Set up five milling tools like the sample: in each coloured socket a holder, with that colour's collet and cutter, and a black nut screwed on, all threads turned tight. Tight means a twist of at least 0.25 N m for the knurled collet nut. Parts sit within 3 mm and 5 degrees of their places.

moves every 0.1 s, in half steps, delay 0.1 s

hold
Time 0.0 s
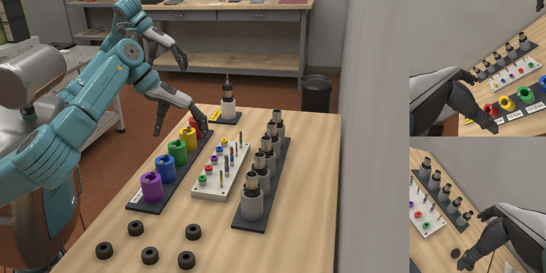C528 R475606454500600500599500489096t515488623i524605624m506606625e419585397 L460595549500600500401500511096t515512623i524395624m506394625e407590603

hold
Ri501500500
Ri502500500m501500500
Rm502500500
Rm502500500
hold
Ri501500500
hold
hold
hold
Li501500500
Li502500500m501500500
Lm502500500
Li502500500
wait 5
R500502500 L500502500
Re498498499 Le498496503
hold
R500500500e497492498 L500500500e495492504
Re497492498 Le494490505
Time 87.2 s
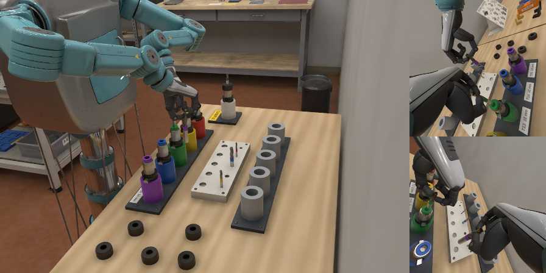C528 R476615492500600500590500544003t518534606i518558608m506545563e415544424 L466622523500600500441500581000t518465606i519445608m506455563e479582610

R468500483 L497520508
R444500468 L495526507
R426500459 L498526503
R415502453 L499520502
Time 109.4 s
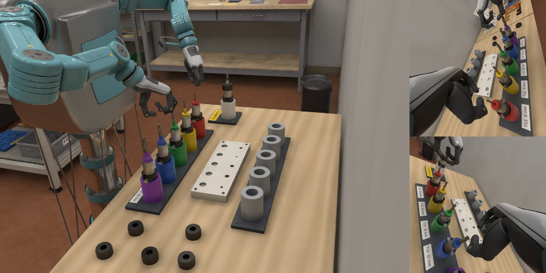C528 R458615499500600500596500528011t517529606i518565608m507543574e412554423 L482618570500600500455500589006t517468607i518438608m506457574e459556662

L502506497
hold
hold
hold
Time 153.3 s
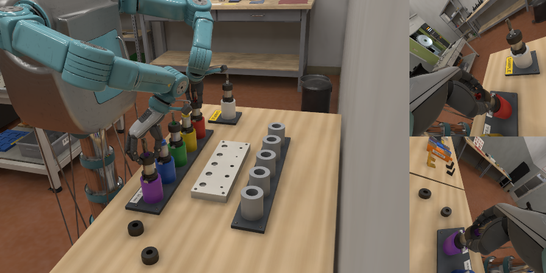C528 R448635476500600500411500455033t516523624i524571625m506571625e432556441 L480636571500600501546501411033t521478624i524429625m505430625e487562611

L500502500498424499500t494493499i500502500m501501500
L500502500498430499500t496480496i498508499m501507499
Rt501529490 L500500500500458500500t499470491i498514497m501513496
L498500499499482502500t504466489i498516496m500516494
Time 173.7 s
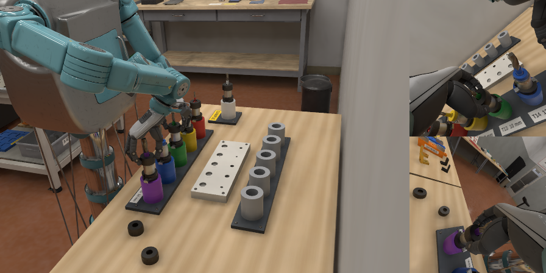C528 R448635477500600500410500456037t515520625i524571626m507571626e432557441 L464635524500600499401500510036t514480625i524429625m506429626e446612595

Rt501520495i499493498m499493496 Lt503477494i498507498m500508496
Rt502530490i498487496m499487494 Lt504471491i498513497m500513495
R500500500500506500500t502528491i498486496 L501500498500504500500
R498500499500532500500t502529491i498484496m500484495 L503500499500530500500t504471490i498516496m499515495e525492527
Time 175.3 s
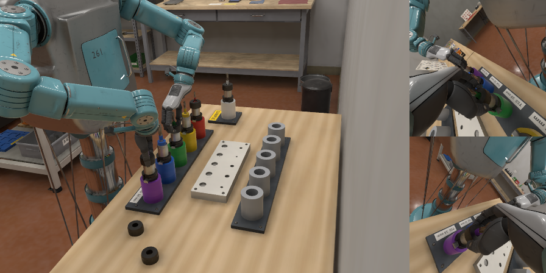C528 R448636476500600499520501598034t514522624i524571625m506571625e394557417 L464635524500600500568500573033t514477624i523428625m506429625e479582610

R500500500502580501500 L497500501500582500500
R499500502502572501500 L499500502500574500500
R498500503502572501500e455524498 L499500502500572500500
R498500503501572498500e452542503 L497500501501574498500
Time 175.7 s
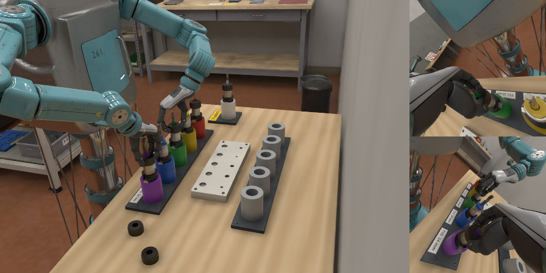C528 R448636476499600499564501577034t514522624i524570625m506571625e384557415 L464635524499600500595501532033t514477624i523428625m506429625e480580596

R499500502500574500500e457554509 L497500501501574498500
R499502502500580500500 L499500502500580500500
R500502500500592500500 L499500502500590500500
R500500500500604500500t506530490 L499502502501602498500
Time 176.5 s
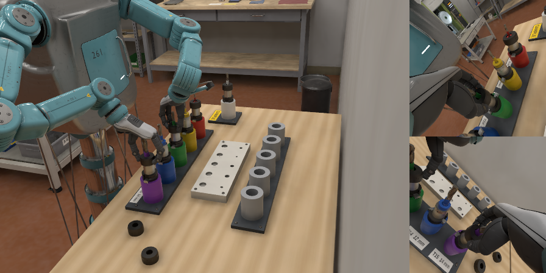C528 R448636477500600501592500460034t514522624i524571625m506572625e386583425 L464636524499600500556501417034t514478624i524429625m506429625e475572568

R500500500499480502500t499499500i500501500m500502500 L501500503501480498500t500501500i499498500m500498500
R500502500499436502500t500499500i500502500m500502500 L502502501498436499500t500501500i500497500m500498500e514508529
R500502500499406502500t500499500i500503500m500502500 L500502500498406499500t500501500i500497500m500497500e525502552
R500502500499394502500t500494500i500507500m500505500 L500500500500394500500t501505500i500494500m500494500
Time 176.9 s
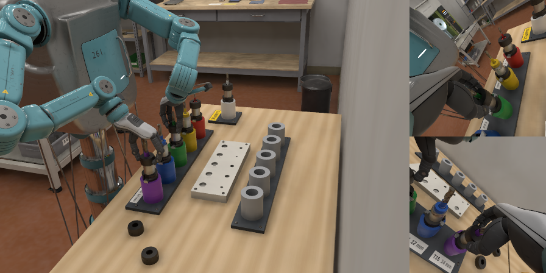C528 R448636477500600500600500490040t513519624i524573625m506574625e381575420 L464636524500600500579500438040t513481624i523426625m506427625e477573573

R497500501500396500500t501495500m500504500 L502500501500396500500t501505500i500496500m500495500
R498500499502402501500t501497500i500503500e498438479 L502500501499402502500t501503500i500498500
R501498498503414499500e523440484 L500500500499412502500
R504498498503424499500t501500500e538448490 L500500500499424502500
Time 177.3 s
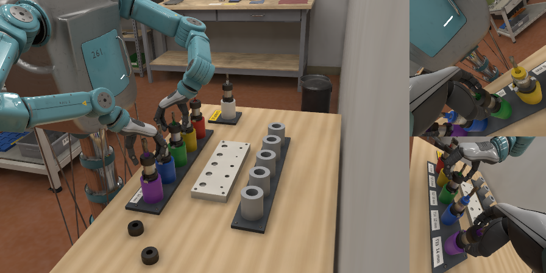C528 R448636477500600500582501557049t514515624i524579625m506578625e380562416 L464636524500600501600500505048t514485624i523422625m506422625e481577590

R502500497500430500500 L501500498500430500500
R502500497500432500500e543474501 L500500500500430500500
R501500498500430500500 L500500500498428499500
R502498501500426500500 L502500501497428501500
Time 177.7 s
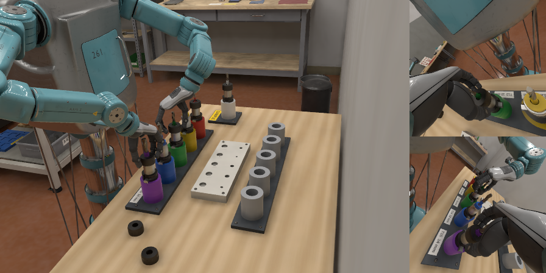C528 R448636476500600499544500590049t515515624i524578625m506578625e388556415 L464636524500600501584499554048t514485624i523422625m506422625e481579603

R501500503502418501500 L502500501499420502500
R502500501502406501500 L499500502500406500500e479526566
R502500501500394500500 L497500501500396500500e451564561
R499498502498388499500 L498500499497390501500e435582545
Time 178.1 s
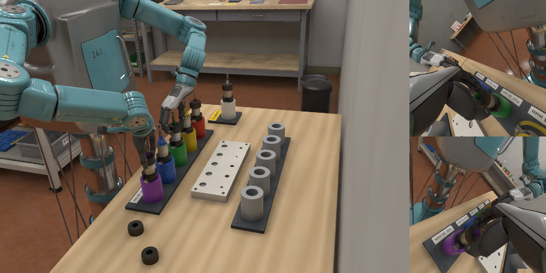C528 R448636476500600500478500598049t515515624i524578625m506578625e402559420 L464636524500600501533499594048t514485624i523422625m506422625e476586617

R499498502499386502500 L502500501498386499500
R500500500499386502500e589500550 L502500501500386500500
R501502498498386499500 L501498498500386500500
R501502498498386499500e571492552 L501500498501384498500
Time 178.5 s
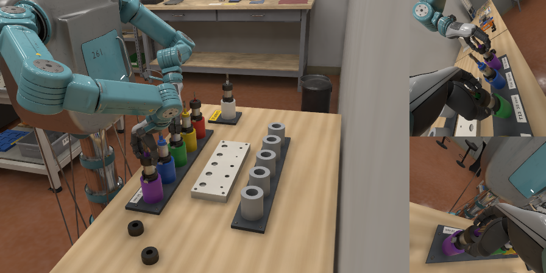C528 R448636477500600501413500550049t515515624i524578625m506578625e420560430 L464636524499600500454500589048t514485624i524422625m506422625e462601617

R500500500497386501500e567484554 L500500500501384498500
R501500498497386498500 L500500500501386498500
R501502498497400498500t500505500i499495500m500495500e541482539 L497502501501400498500t501494500i500505500m500505500e444532412
R501500498498430499500t500511500i499489500m500489500 L496502499503428499500t501488500i500510500m500510500
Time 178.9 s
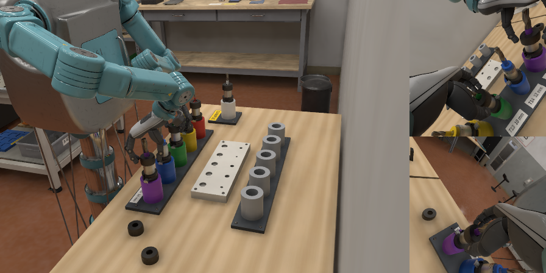C528 R448636477500600501402500480048t515515624i524578625m506578625e431557439 L464635524499600499407500536048t514485624i524422625m506422625e448611600

R500500500499460502500t500512500i500488500m500488500 L497500501503458499500t501488500i500511500m500512500
R500500500500482500500t500503500i500499500m500499500 L499502502503482499500t500497500i500501500m500501500
Rt501512497i499496498m500496497 Lt502487497i499504499m500504498
Rt502524493i498490497m499491495 Lt503475492i498509497m500509495
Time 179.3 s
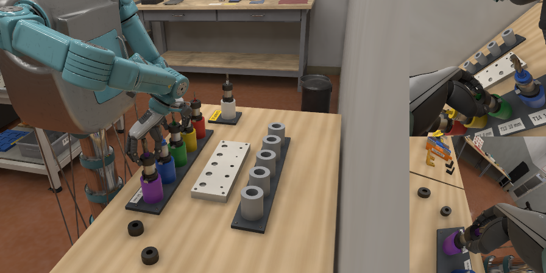C528 R448635477500600501411500455037t515521625i524572626m506572626e433556441 L464635524500600499400500510036t514479625i524428625m506428626e446612595

Rt502530490i498486496m499487494 Lt503470490i498514496m500513494
R500500500499516502500t502528491 L500500500500514500500t503472491
R499500502499544502500t502529490i498483496m500485495 L500500500500542500500t503470490i498516496m500515495
R497500501500574500500 L503500499500572500500e548478565
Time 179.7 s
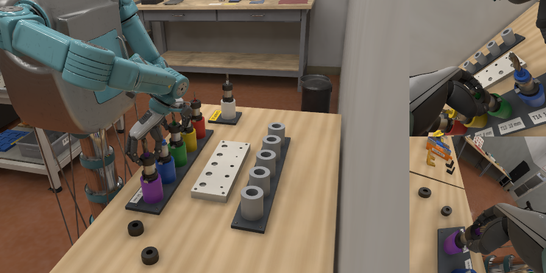C528 R448636477500600500407500463034t515523624i524572625m505571624e432557440 L464636524500600500402500518033t515477624i524428625m506428624e447612599

R497500501500596500500 L501500498500596500500
R500500500500608500500t503530490i498484496e452508457 L500500500500610500500
R500500500500612500500 L500500500500614500500
R500500500501614498500e430502446 L500502500500616500500
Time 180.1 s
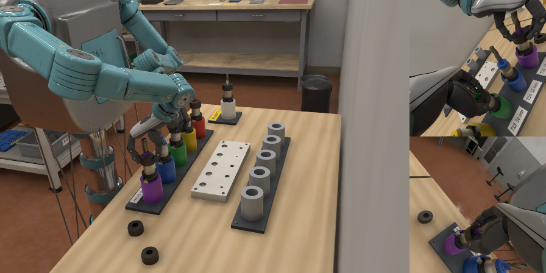C528 R448636477500600499409500542033t515522624i524571625m506570625e422559431 L464636524500600501445500583033t516477624i524429625m506429625e461602615

R500500500501614498500 L498502499501616503500
R500500500502612501500e418494450 L498502499501614503500
R500500500502610501500 L500500500499610502500
R500500500501608498500 L500500500499608502500
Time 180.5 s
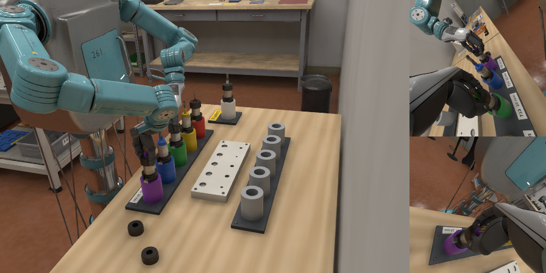C528 R448636476500600499460500592033t515522624i524571625m506570625e405558421 L464636524501600501514499599033t516477624i524429625m506429625e475587618

R500500500501606498500 L500502500501608503500
R500500500500602500500e431478476 L500502500501604503500
R500500500500590500500 L500500500499590502500
R499500502501578498500e452498491 L497500501500578500500
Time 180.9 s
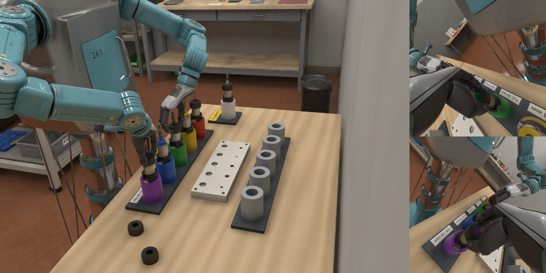C528 R448636476500600499534501594033t515523624i524571625m506570625e391555416 L464636524500600500578500562033t516477624i524429625m506429625e480581605

R499500502503572499500e449522496 L497500501500572500500
R499500502502570501500e451538500 L497500501500572500500
R499500502500572500500e455546505 L497500501500574500500
R499500502500576500500e463552511 L497500501501576498500
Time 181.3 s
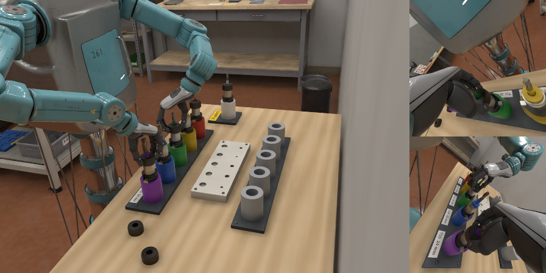C528 R448636477499600500581501559033t514523624i524571625m506570625e380561415 L464636524499600500600501506033t516477624i524429625m506429625e480578590

R499502502500586500500 L497500501501584498500
R500502500498596499500e498568523 L499502502500594500500
R500500500498606499500 L499502502500604500500
R500500500500612500500t504528492i498486497m500487496 L499500502501610498500t501472491i498514497m500513496
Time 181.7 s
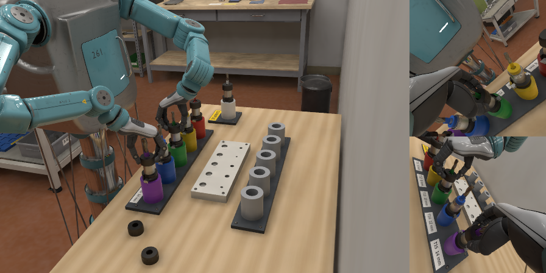C528 R448636477500600500600500496033t514523624i524571625m506571625e379575420 L464636524499600500582500443033t516477624i524429625m506429625e477574574

R500500500500594500500t502513498i499494499m500494499 L499500502501592498500t500487497i499506499m500506499
R500500500498562499500t499500500i499500500m499500500 L499500502501562498500t500501500i500499500m500499500
R500500500497512501500t500499500i500501500m500501500 L499502502500512500500
R499500502499460502500t500499500i500502500m500502500e486464475 L500502500498460499500t500501500i500498500m500498500
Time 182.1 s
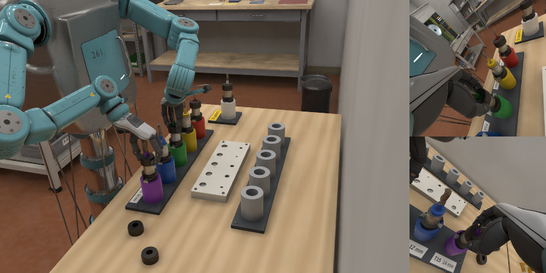C528 R448636477501600500589500454037t513520624i524572625m505572625e385586427 L464636524499600500550501414037t516480624i524428625m506428625e475572568

R500502500499420502500t500499500i500502500m500502500 L500502500499420497500t500501500i500498500m500497500e520502538
R500502500499398502500t500497500i500504500m500503500 L500500500501400498500t500502500i500496500m500496500e527498555
R498500499499394502500t500494500i500505500m500506500 L502500501500394500500t500505500i500495500m500495500
R497500501502400501500t501495500m501504500 L502500501499398502500i500497500
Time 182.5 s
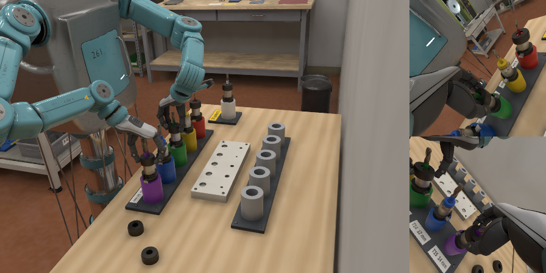C528 R448636477499600499600501509042t514518624i524575626m505575625e378571418 L464636524501600501589500454042t515482624i524425625m506425625e479574578

R500500500503408499500t501498500e508442481 L502500501499406502500t500503500i500498500
R503500499503418499500e530442485 L500500500500418500500
R504498498501426498500 L500500500498426499500t500499500
R502498497500428500500e543468498 L500500500497428501500
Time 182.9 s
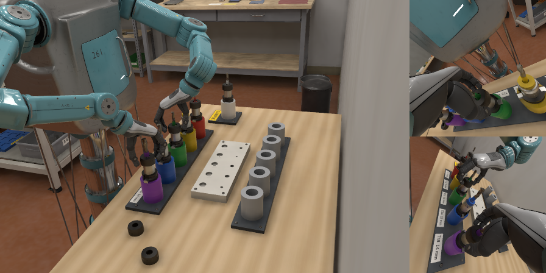C528 R448636477500600499570500571048t515515624i524578625m506578625e382560415 L464636524501600501597499524048t515485624i524422625m506422625e481578595

R501500498500426500500 L500500500499428502500
R503500499500424500500 L500500500500426500500
R501500503502420501500 L500500500500422500500
R501498503502410501500 L500500500497410501500
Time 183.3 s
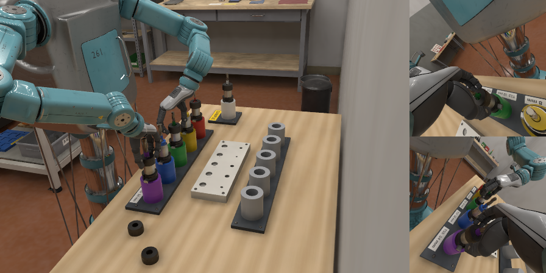C528 R448636476500600500522500597048t515515624i524578625m506578625e392559417 L464636524500600501570499571047t515485625i524422625m506422625e480580609

R499500502500398500500e579510526 L499500502497400501500e462548566
R500500500500390500500 L499500502499392502500e435582552
R500500500499388502500 L502500501500386500500
R500500500497386501500 L503500499501384498500
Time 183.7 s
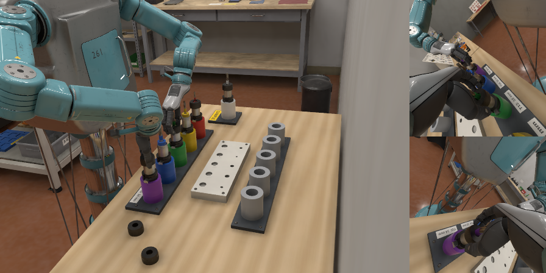C528 R448636477500600501448499585048t515515624i524578625m506578625e409561423 L464636524499600501501499600047t515485625i524422625m506422625e470593619

R500500500498386499500e584500551 L501500498498386499500
R501502498498386499500 L500500500498386499500
R501500498497386501500e571484552 L500500500501386498500
R500502500496386499500 L500500500503384499500
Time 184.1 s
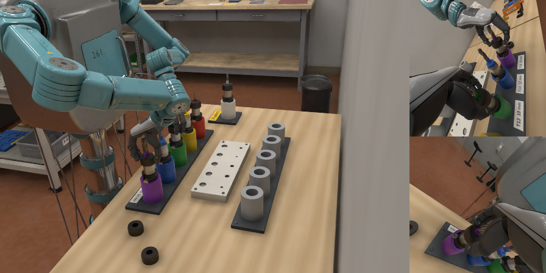C528 R448636477500600502404500529048t515515624i524578625m506578625e425560434 L464636524499600499435500576047t515485625i524422625m506422625e456607611

R501500498497390498500t501504500i499497500m500497500e550482544 L497502501503390499500t500497500i500502500m500502500e437540405
R501500498498416499500t501509500i499491500m500491500 L497502501501416498500t500491500i500508500m500508500
R501500498497448501500t500509500i500491500m500491500 L497500501502446497500t500488500i500512500m500511500
R500502500499476502500t501508499i500496499m500496499 L497502501503474499500t500496500i500505501m500505501
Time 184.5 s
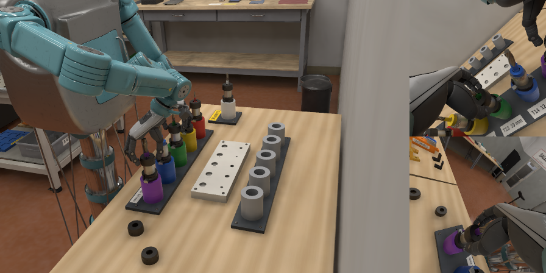C528 R448636477500600500409500459037t515520625i524572626m506572626e432558440 L464636524500600499401500514036t515480625i524428625m506428625e445613596

R500500500500492500500t501518495i499493498m500494497 Lt501493498i499500499m500500499
Rt502529491i498488496m499489495 Lt503481495i498505498m500505497
Rt502530490i498486496m499488495 Lt504470490i498511496m500511494
Rt503530490i498484496m500486495 Li499512497m500512496
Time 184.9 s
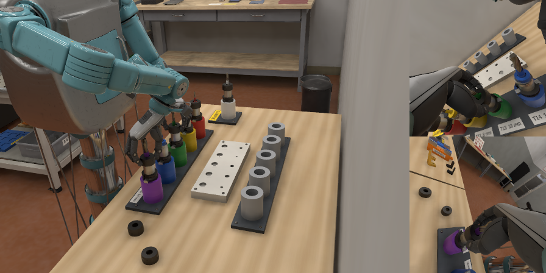C528 R448636477500600500411500455034t515523624i523572625m506571624e432558441 L464636524500600500401500510034t515477624i524428625m506428624e445613595

Lt503470491i499515497m499515496
R500500500500518500500 L503498499500516500500t503471491
R500500500500550500500 L503498499500548500500e534486543
R500500500500580500500 L501500498500580500500
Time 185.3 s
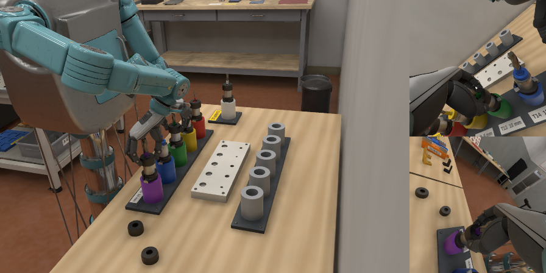C528 R448636477500600500404500470034t515523624i523572625m507571624e431558439 L464636524500600500403500525033t515477624i524429625m505429625e448612599

R500500500500600500500e462506464 L500500500500600500500
R498500499500610500500 L500500500500612500500
R498500499500612500500 L500502500500616500500
R497500501503612499500e427504447 L498500499501614503500
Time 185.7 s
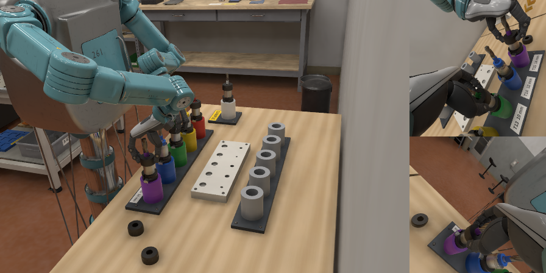C528 R448636476500600499411500545034t515523624i524572625m507571624e421560431 L464636524501600501448500586033t515477624i524429625m505429625e461602616

R497500501503612499500 L498500499501614503500
R497500501500612500500 L497502501499614502500
R499500502500610500500e413490457 L499502502499610502500
R499500502501608498500 L499502502501608503500
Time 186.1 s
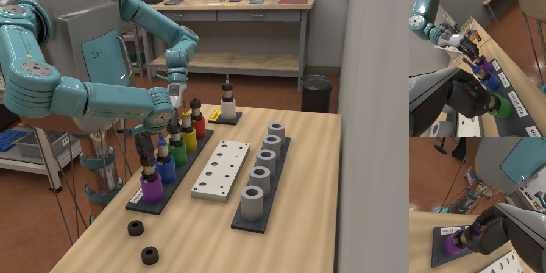C528 R448636476500600499472501596034t515523624i523571625m507571624e404559421 L464636524501600500527499596033t515477624i524429625m505429625e474587618

R497500501501608498500 L498500499502608501500
R497500501501602498500 L497500501502602501500
R499500502501588498500 L497500501499590502500
R498500503501576498500 L497500501499578502500
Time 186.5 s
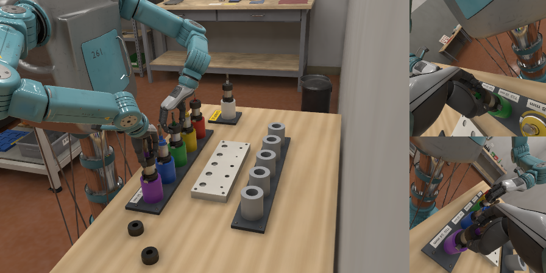C528 R448636476499600499544501590034t515523624i524572625m507571624e389557416 L464636524500600500584500554033t515477624i524429625m505429625e480582604

R498500503501570498500e456514496 L499500502500572500500
R499500504501572498500e452538503 L497500501501572498500
R499500504500574500500e455552508 L497500501501574498500
R499500504500578500500e464560514 L499500502501578498500
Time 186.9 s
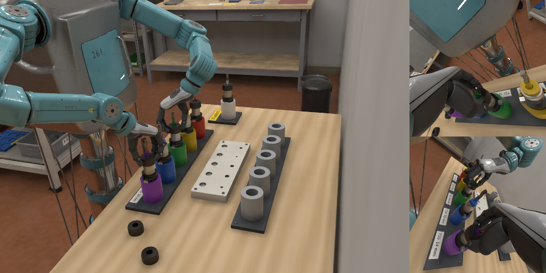C528 R448636476499600500587501550034t514523624i523571625m507571624e379563416 L464636524500600500600500496033t515477624i524429625m505429625e480579590

R499500502500588500500 L499502502501588498500
R499500502499598497500 L499502502501598498500
R501500503499600497500 L499500502501600498500e482472424
R502500501498594499500t507530490m499486496 L499500502501594498500t498470490i498515496m501512495
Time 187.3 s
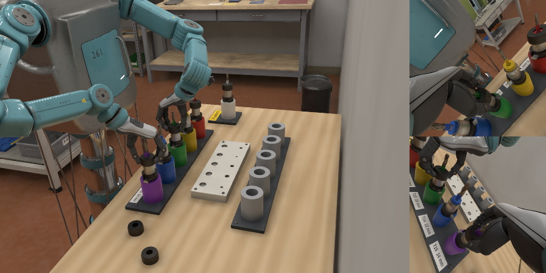C528 R448636477500600501600500492033t511523624i524571625m507572625e379576421 L464636524500600500580500441033t521478624i524429625m505431625e477574574

R503500499498578499500 L501502503501576498500
R501500498498560499500t512530490m498485495 L501500503500558500500t492470490
R501500498499542502500 L502500501500542500500e495486482
R499500497499528502500t517530490 L500502500500528500500t489470490m502511496
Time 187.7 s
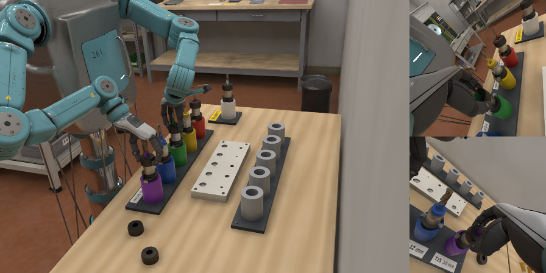C528 R448636477500600500587500450033t507524623i525570625m506572625e385588428 L464636524499600500547500412032t523477624i524429625m504431624e475571567

L500500500501516498500
R500500500499506502500 Lt488470489
hold
hold
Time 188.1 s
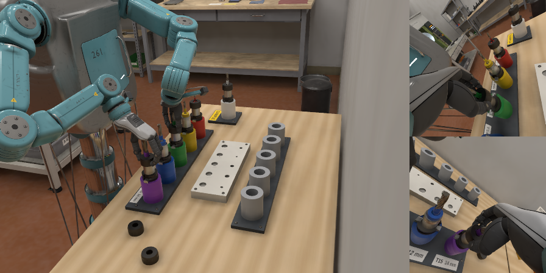C528 R448636477500600500584500446033t511524624i525570625m506572625e386589429 L464636524500600501542501409032t521477624i524429625m505431624e474571566

R499500497500500500500t512524493i497489497m500488496 Lt488470489
R499500497500490500500t505509498i499496499m500495499
R501500498500454500500t499500500i500501500m500501500
R501500498500424500500t504507500i499499500m501498500 Lt488470489
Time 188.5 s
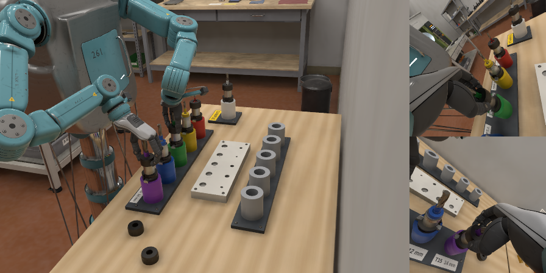C528 R448636476500600500594500466036t512521624i525571625m505572625e383586426 L464636524500600501542501409032t519477624i524429625m505431624e474571566

R500500500500430500500t504521496i498493499m501493498
R499500502500456500500t504532491i497487497m500487496
R501500503500478500500t501535488i498484496m499485495
R502500501501494498500t499534488
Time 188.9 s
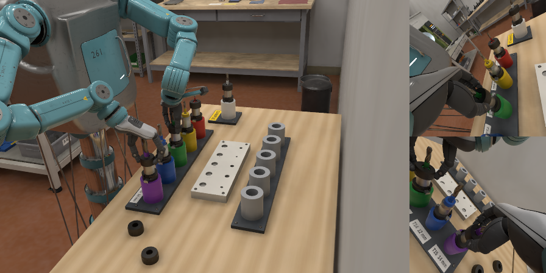C528 R448636476500600500600500492034t517523625i524572625m505571625e378577421 L464636524500600501543501410032t517477624i524429625m505430624e474571566

R502500501501520498500t498534488m500486495
R502500501500542500500e523532516
R502500501500546500500t498534488
R502500501500538500500
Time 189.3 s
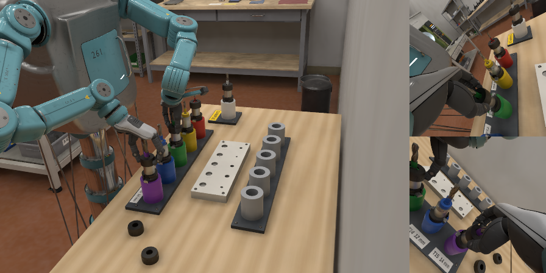C528 R448636477500600500595500469033t511524624i525570625m506573625e382582424 L464636524500600501543501410033t516477624i524429625m505430624e474571566

R500500500500522500500t504532489i498486496 Lt490470489
Rt505525493i498490498m500487496
Rt506524493
Rt507527492m499486495
R501500498499504502500t507529491i498488497m499484495
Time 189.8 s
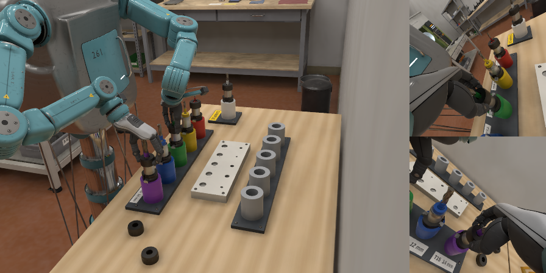C528 R448636477500600500592500460033t509524624i525570625m507574625e383585426 L464636524500600501543501410033t515477624i524429625m505430624e474571566

R501500498499524502500
R501500498500544500500
R500500500500548500500
R498500499500540500500t511528492
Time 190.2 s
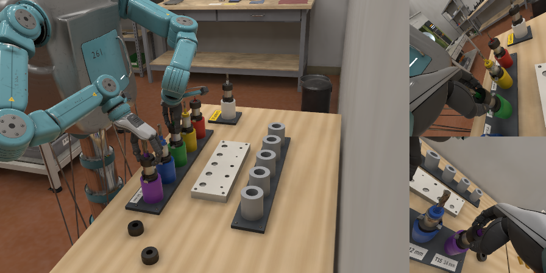C528 R448636477500600501579500439032t505525623i526569625m507574626e387591431 L464636524500600501543501410033t515477624i524429625m505430624e474571566

R498500499499524502500
R498500499499510502500t515526493i496491498m499485495
Rt516525493
hold
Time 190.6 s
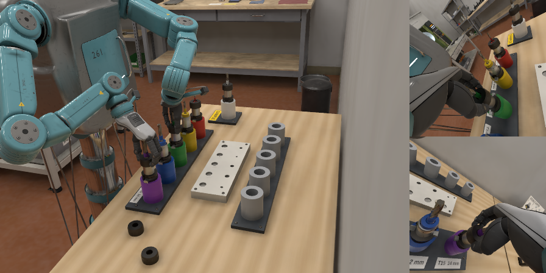C528 R448636477500600500573500432032t504525623i526569625m507574626e389594433 L464636524500600501543501410033t515477624i524429625m505430624e474571566

Rt513519496i497493498m499489496
R498500499500498500500t504506499i499497499m499496499
R499500497500488500500t499500500i501500500m500501500
R499500497499452502500t500499500i500501500e477454460
R500500500499412502500t500499500i500502500m500502500
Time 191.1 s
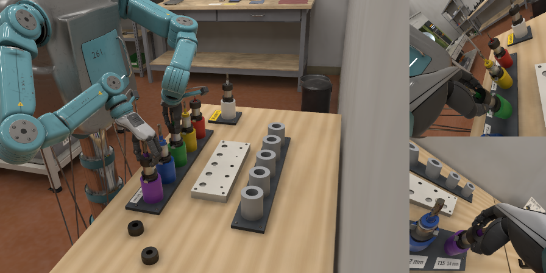C528 R448636477500600500583500444036t504522624i527570625m507574626e386590430 L464636524500600501543500410033t515477624i524429625m505430624e474571566

R500500500500392500500t500499499i500502500m500503500
R499500502503392499500t511503501i497497500m499496500
R499498502503420499500t511502501i497495500m500494500
R501496503503452499500t509501501i498500500 Lt491471490m502511497
